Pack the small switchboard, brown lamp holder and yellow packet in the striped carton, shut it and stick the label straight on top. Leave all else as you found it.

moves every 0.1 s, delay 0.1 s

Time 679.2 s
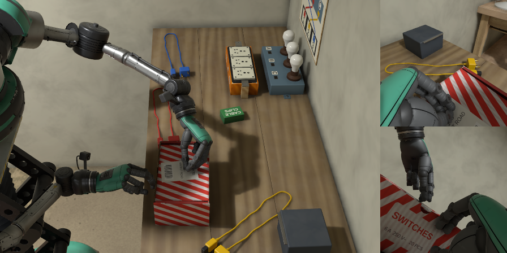C541 R475774500582557495557418496025t515526625i523565625m506566625r490540566l478539560e382753426 L502764512472579445412501547000t516459624i524450625m506452624r490459561l478460555e427719599

Ri501504500 L475508500
Rm500503501 L475507500e490500514
L475507500e490499513
Ri501504501 L475507500e489500512
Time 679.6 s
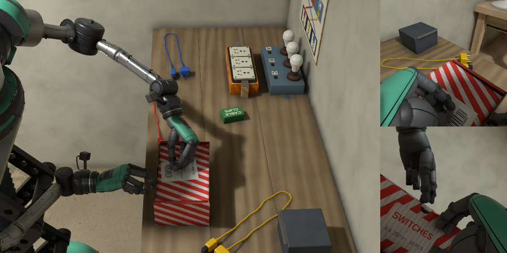C541 R475774500582557495557418496025t515526625i523566625m506566625r490540566l478539560e382753426 L494764512472579445412501547000t516459624i524450625m506452624r490459561l478460555e423719606

Ri501504501 L475507500e488500512
L477507500
Rm500503501 L484507500
L492506499t501497499
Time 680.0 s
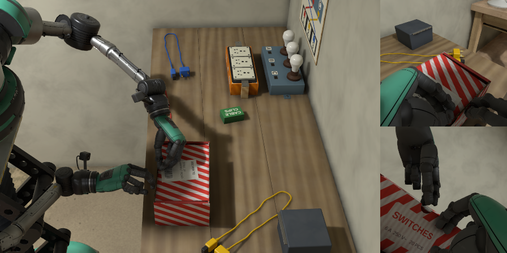C541 R475774500582557495557418496025t515526625i524567625m506567625r490540566l478539560e382753426 L484765513472579446412501547000t516459624i524450625m506452624r490459561l478460555e418718611

Ri501504501m500503501
hold
R500499498t500498500i501507501m500506501 L496503499
R490489494500500502500t500496500i501510501m500508501 L496487503501501500500t501499500i499500500m501498501r500500501l501501501
R481478488500501504500t500498500i500508501 L496472510502500498500t500502500i500497500m501495501r500500502l500500502
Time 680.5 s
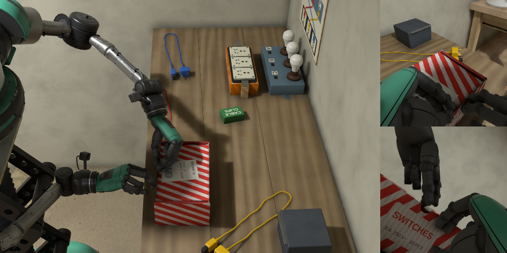C541 R475774500582557495557418496027t515526625i524567625m506568625r490540566l478539560e382753426 L483765513472579446412501547000t516459624i524450625m506451624r490459561l478460555e418718612

R484476475499503509500t500494500i499506500m500506500 L496472526505500492500t500509501i501490501m500488501r500499503l500500503
R494478462499505514500t500497499i499499499m500499499 L495486543509500488500t500504500i500496500m500494500r500499503l500500502
R502480455499506516500t500493499i500503499m500503499 L495494552510500486500t500507500i500493500m500493500r500500502
R505482453499506515500t500497500i500499500m500500499e505486477 L495497553510500486500t500502500i499497500m500498500l500500501
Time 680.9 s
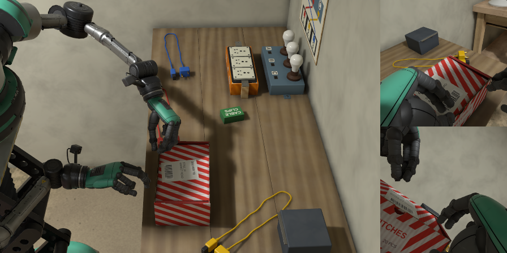C541 R470764490573568492567426494040t515520625i524576626m506576626r490540566l478539560e377749417 L482755525480586452412506547007t516464624i524443626m506442625r490458564l478460558e412711620

R508485452499505514500t500493500i500505500m500506500 L495498552510500485500t500508500i500492500m500492500r500501501
R511487451499504513500t500497500i500502500m500503500 L495498552509500485500t500511500i500488500m500489500l501500501
R513490451500504512500t500492500i500508500m500508500 L494498552509499485500t499516500i500484500m500484500r500501501
R515492452500504510500t500489500i500511500m500511500 L494498552510499485500t499517500i500483500m500483500l501501501
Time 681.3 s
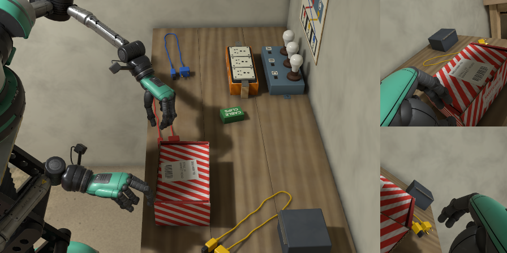C541 R473758470556582486581442490050t515514624i524579625m506579625r490540566l478539560e377740405 L481754549501594465415519549022t516472624i524435625m506434625r490459565l478460559e396702631

R517494452500504509500t500484500i500515500m500515500e512477480 L495499551510500485500t499518500i500483500m500483500
R517494452500504509500t500483500i500517500m500517500e512475481 L495499551509500485500t500518500i500483500m500483500
R517494452501504509500t500484499i500513500m500516500e510475484 L495499550508500486500t500518500i500485500m500483500
R516495454501504509500 L495499546508500487500t500517499i500487500m500483500
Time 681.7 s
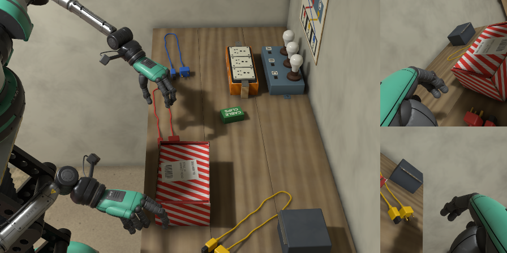C541 R480754450543589484588455485083t515498624i524597626m506596625r490540566l478539560e380727393 L480753573523595478420531552067t515494624i524412626m506412625r490460566l479461560e380691637

R509497469500503506500i500504499 L497500528506499491500t500513499i500490500m500487500
L498501508i500494499
Li500496499
hold
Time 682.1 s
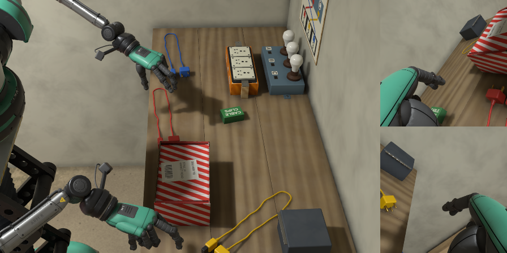C541 R484752437535592484591463482096t515488623i524604625m506606625r490540566l478539560e381719389 L480752587536592486424537554096t515512623i524397625m506395625r490460566l479461560e373684637

hold
hold
R497501497 L499499495
R496502496 L500499494
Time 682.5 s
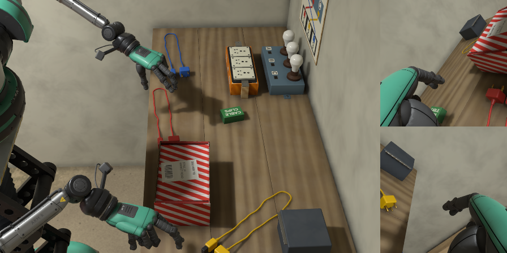C541 R484752438535592483591463482096t515488623i524606624m506606625r490540566l478539560e381719389 L480752587535592486424537554096t515512623i524395624m506394625r490460566l479461560e373684637

hold
hold
hold
hold
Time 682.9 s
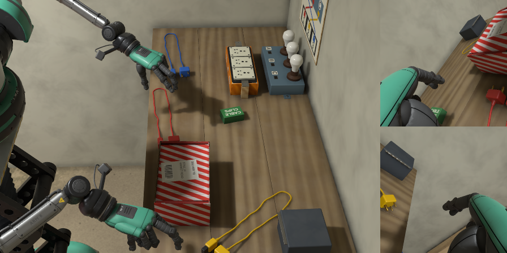C541 R484752437535592483591462482096t515488623i524606624m506606625r490540566l478539560e380719388 L480752587535592486424537554096t515512623i524395624m506394625r490460566l479461560e373684637

hold
hold
hold
hold
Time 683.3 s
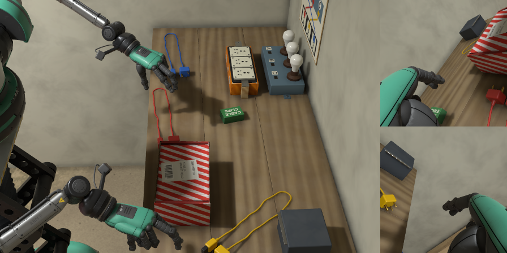C541 R484752437535592483591463482096t515488623i524606624m506606625r490540566l478539560e380719388 L480752587535592486424537554096t515512623i524395624m506394625r490460566l479461560e373685637

hold
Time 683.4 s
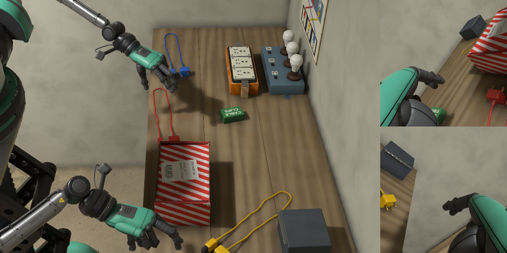C541 R484752437535592483591463482096t515488623i524606624m506606625r490540566l478539560e380719388 L480752587535592486424537554096t515512623i524395624m506394625r490460566l479461560e373685637

hold
hold
hold
hold
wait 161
done
